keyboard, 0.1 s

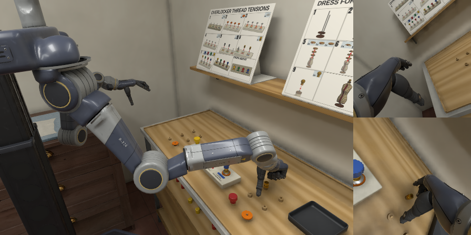R 263 554 630, 0 100 0, 68 0 73, 70, tips 15 -12 123, 15 101 125, 6 43 74, -10 40 66, -22 40 57. L -231 388 1187, 45 87 21, -78 50 -37, 96, tips 15 12 123, 21 -106 124, 4 -106 125, -13 -107 122, -28 -104 102. Base. Camera 589, -3 41 91, 100 8 0

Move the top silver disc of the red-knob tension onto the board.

R> r2 x1 thumb 0 3 1 index 0 -4 1
